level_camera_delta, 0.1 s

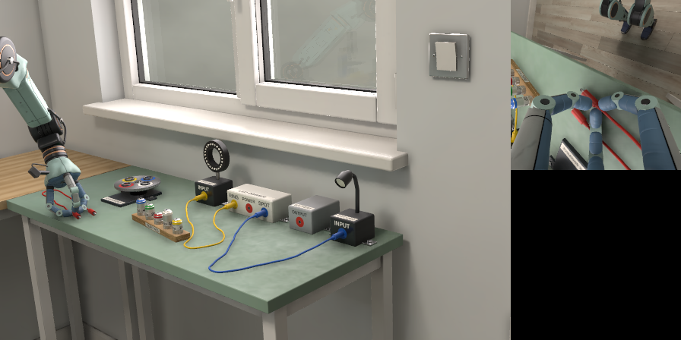R -491 593 1789, 32 81 -49, -44 58 68, 10, tips 0 -15 133, 11 7 133, -10 6 133. Base. Camera 601, -2 27 96, 100 6 0

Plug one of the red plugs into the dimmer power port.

R500502500500500500491t500505500i496497500m505497499 B500500500
